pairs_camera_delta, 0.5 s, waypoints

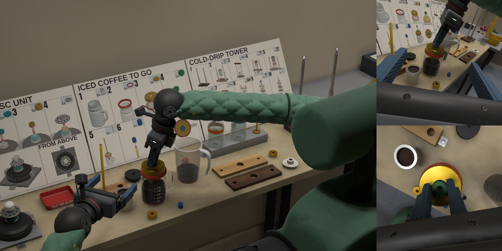R -107 104 1892, -25 80 55, 33 -47 82, 25. L -196 156 1675, 39 -40 83, 92 19 -34, 100. Base. Camera 1979, 1 -87 -50

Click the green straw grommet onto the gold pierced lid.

R: position x=+0 y=-4 z=-1 rotation rx=-0.1 ry=+0.1 rz=-0.1 grip=-25 | L: position x=+0 y=+0 z=+0 | base forward=+0 left=+0 turn_left=+0.0
